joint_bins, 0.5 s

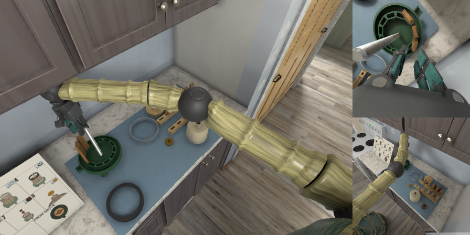R joints 93 0 89 40 93 92 -74, 979 94 224, 0 -1 -100, 91 41 -1, 26. Torso joints 758. Base. Camera 336 187 923, 42 -46 -78, -74 -68 0

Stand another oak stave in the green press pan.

128 175 131 183 124 129 159 59 126 128 128 128
